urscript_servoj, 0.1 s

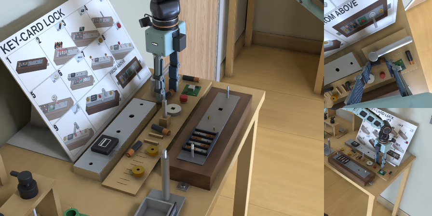R joints 31 59 -16 70 17 54 -29, 504 -400 36, 0 0 -100, -37 -93 0, 49. Torso joints 367. Base. Camera 282 591 668, 19 -80 -56, -98 -21 -3
servoj([0.5406, 1.0313, -0.2863, 1.2195, 0.3054, 0.9345, -0.4996])
rq_move(164)
set_torso([0.367])
set_base([0.000, 0.000, 0.0000])

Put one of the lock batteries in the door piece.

rq_move(176)
